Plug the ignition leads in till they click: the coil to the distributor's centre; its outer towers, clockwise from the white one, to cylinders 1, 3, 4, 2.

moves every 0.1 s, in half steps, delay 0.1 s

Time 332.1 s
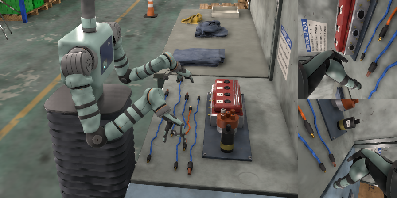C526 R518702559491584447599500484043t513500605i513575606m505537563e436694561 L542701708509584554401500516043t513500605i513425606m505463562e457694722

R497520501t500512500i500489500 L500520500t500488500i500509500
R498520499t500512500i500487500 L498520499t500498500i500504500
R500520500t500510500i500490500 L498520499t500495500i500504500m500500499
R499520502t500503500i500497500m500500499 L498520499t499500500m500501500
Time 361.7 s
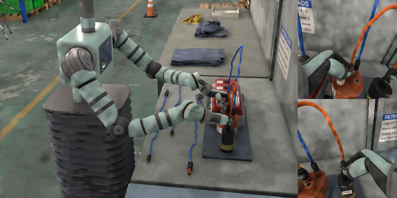C526 R574691576551561561579494439000t521533602i513553606m506537552e462682557 L580691607523558422403504474001t516469604i513448605m506462553e499675690

R496524509500516504500
R496522507501516507500e493514528
R500522504502514505500e496508518
R501520503502508505500
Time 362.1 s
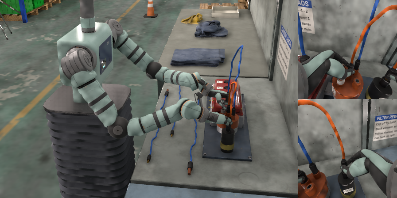C526 R574691577558561555572494431000t521537600i513557607m506537552e461685563 L580691607523558422403504474001t516469604i513448605m506462553e499675690

hold
Rt498528481i510452468
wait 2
R499522502502494505500
R499522502502488505500
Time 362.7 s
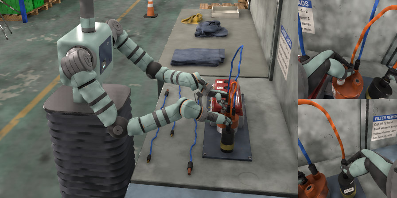C526 R574691577559561554570494429000t521537600i513557607m506537552e461686564 L580691607523558422403504474001t516469604i513448605m506462553e499675690

R498522504501486507500
R498522504501484507500
R498522504502484505500
R499522502502486505500
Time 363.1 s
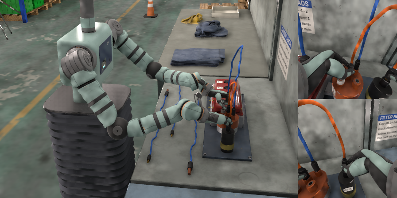C526 R573692578553561559577494436000t522540599i513560607m506537552e461684559 L580691607523558422403504474001t516469604i513448605m506462553e499675690

R501522503502490505500
R501520503
hold
hold
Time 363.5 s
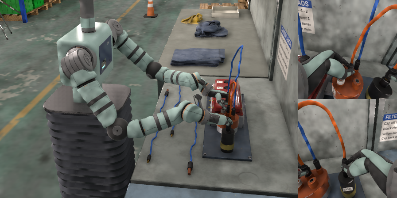C526 R573692578550561562581494441000t522540599i513560607m506537552e461682555 L580691607523558422403504474001t516469604i513448605m506462553e499675690

R499508502501500503500
R499498502500500500500t497519488i507458480
R499498502t499507497i502484497
Rt501500500i500501500
Rt502500499i501502500
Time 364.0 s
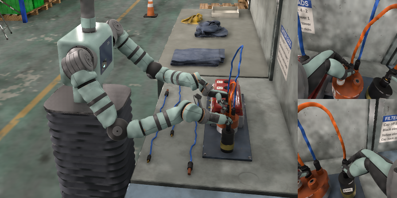C526 R573691578551560561581492441000t520539600i512560607m506537552e460683555 L580691607523558422403504474002t516470604i514449605m506462553e499675690

Rt501499499i500502499
Rt501498500i501501500
Rt498491502i500502499m500500502
Rt495486504i500500499m500499505
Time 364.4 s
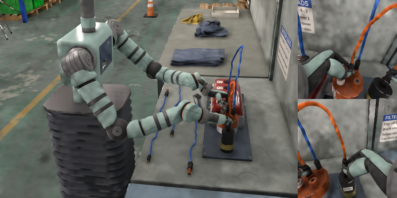C526 R573691578550560562581493441000t522538600i513564606m506537552e460683555 L580691607523558422403504474002t516469604i514449605m506462553e499675690

Rt493486504i500498499m500500506
Rt494489503m500500505
Rt496493501i500497499m500500505
Rt497496501i500496500m500500504
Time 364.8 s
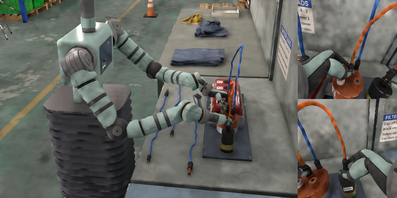C526 R573691578550561562581494441014t516524604i513564606m506537558e460683555 L580691607523558422403504474002t516469604i514449605m506462553e499675690

hold
Ri500496500
Ri500496499
hold
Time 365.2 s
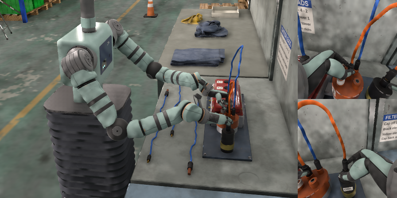C526 R573691578550560562581494441017t513520605i512563606m506537562e460683555 L580691607523558422403504474002t516469604i514449605m506462553e499675690

Ri501496499
hold
R504494497503500504500
R507490495504498506500
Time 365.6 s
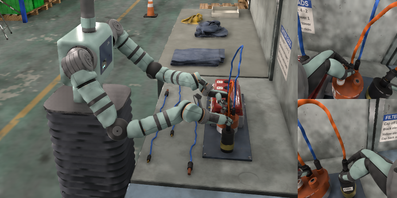C526 R573691578550561562581494441017t513520605i513561605m506537562e461682555 L580691607523558422403504474002t516469604i514449605m506462553e499675690

R508488493503498508500
R508488493503500508500i500498500
Ri500501501
Ri499501501
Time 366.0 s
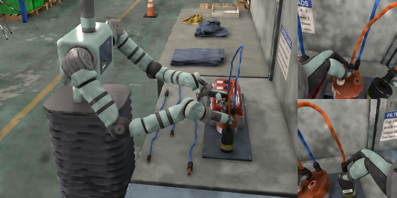C526 R574689577546561564581500442015t513520605i513558605m506537562e464680554 L580691607523558422403504474002t516469604i514449605m506462553e499675690

R501500498
Rt500506500i500495500
Ri500494500
Rt500506500i500493500
Rt500506500i500494500
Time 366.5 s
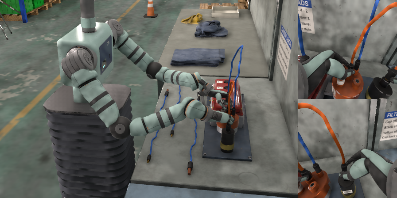C526 R574689577546562564581500442011t513523605i513556606m506537562e464680554 L580691607523558422403504474002t516469604i514449605m506462553e499675690

Rt500506500i500499500
Rt500506499i500500499
Rt500502499i501496499
Rt500506498i501489497
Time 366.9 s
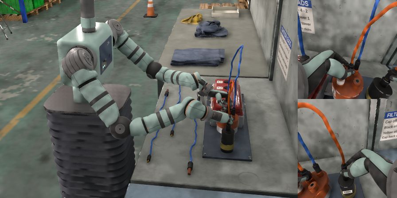C526 R574689577546562564581500442004t513529605i513555606m506537562e464680554 L580691607523558422403504474002t516469604i514449605m506462553e499675690

Rt501510496i503483495m500500497
Rt501515495i503481494
hold
Ri502483494m500500497
